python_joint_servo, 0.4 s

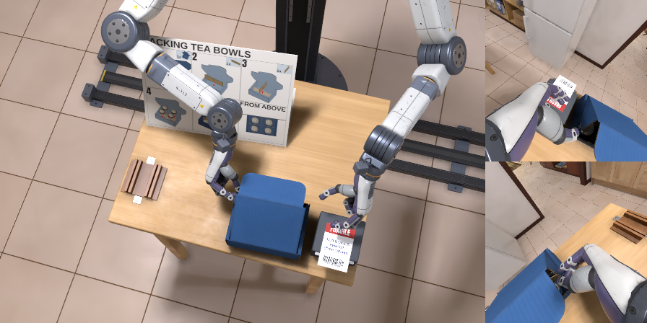R joints 55 38 -83 97 19 -62 159, 623 -118 109, 49 60 -64, 47 -79 -38, 4, tips 16 35 126, 26 55 127, 6 53 124, -10 42 57, -22 42 52. L joints 31 27 -33 91 34 -60 86, 649 127 147, 18 -74 -65, -79 -50 34, 59, tips 15 -10 124, 24 -84 125, 7 -84 125, -10 -40 66, -21 -39 60. Torso joints 795. Base. Camera 1000 18 1478, -32 -9 -94, -12 99 -5
right.servo_j([0.951, 0.659, -1.447, 1.698, 0.325, -1.087, 2.769])
right.gripper.move(0.004)
right.move_thumb(0.016, 0.035, 0.126)
right.move_index(0.026, 0.055, 0.127)
right.move_middle(0.006, 0.053, 0.124)
right.move_ring(-0.010, 0.042, 0.057)
right.move_little(-0.022, 0.042, 0.052)
left.servo_j([0.541, 0.477, -0.573, 1.585, 0.602, -1.049, 1.507])
left.gripper.move(0.059)
left.move_thumb(0.015, -0.010, 0.124)
left.move_index(0.024, -0.084, 0.125)
left.move_middle(0.007, -0.084, 0.125)
left.move_ring(-0.010, -0.040, 0.066)
left.move_little(-0.021, -0.039, 0.060)
torso.move(0.795)
base.move(0.000, 0.000, 0.000)

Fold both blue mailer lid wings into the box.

right.servo_j([0.954, 0.659, -1.447, 1.697, 0.330, -1.083, 2.764])
right.gripper.move(0.000)
right.move_thumb(0.019, 0.050, 0.121)
right.move_index(0.023, 0.045, 0.124)
right.move_middle(0.006, 0.051, 0.124)
right.move_little(-0.021, 0.042, 0.052)
left.servo_j([0.756, 0.466, -0.697, 1.559, 0.864, -1.106, 1.107])
left.move_thumb(0.015, -0.009, 0.124)
left.move_middle(0.007, -0.083, 0.125)
left.move_ring(-0.010, -0.040, 0.065)
torso.move(0.794)
